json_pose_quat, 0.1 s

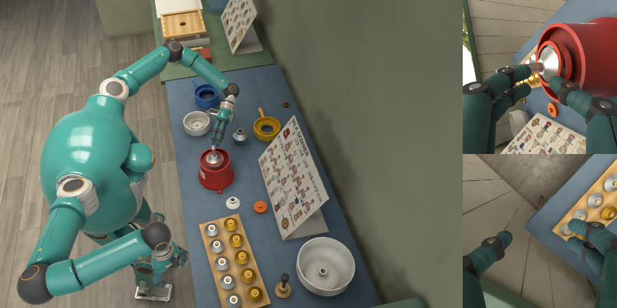R 322 -416 326, 0 1 -100, 50 87 0, 64, tips 0 -41 145, 12 40 147, -12 40 147. L 406 225 173, -23 -85 -48, 11 47 -88, 20, tips 0 19 146, 12 -18 147, -12 -18 147. Base. Camera 568 -881 1470, -6 63 -78, 100 5 -4
{"right": {"position": [0.322, -0.416, 0.326], "rotation": [0.001, -0.258, -0.966, -0.003], "gripper": 0.064, "thumb": [0.000, -0.041, 0.145], "index": [0.012, 0.040, 0.147], "middle": [-0.012, 0.040, 0.147]}, "left": {"position": [0.406, 0.225, 0.173], "rotation": [0.073, -0.108, -0.853, 0.506], "gripper": 0.020, "thumb": [0.000, 0.019, 0.146], "index": [0.012, -0.018, 0.147], "middle": [-0.012, -0.018, 0.147]}, "base": [0.000, 0.000, 0.000]}

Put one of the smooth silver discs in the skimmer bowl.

{"right": {"thumb": [0.000, -0.041, 0.146], "index": [0.012, 0.040, 0.146], "middle": [-0.012, 0.040, 0.146]}, "left": {"position": [0.411, 0.226, 0.193], "rotation": [0.076, -0.165, -0.882, 0.435], "gripper": 0.030, "thumb": [0.000, 0.026, 0.146], "index": [0.012, -0.025, 0.147], "middle": [-0.012, -0.025, 0.147]}}
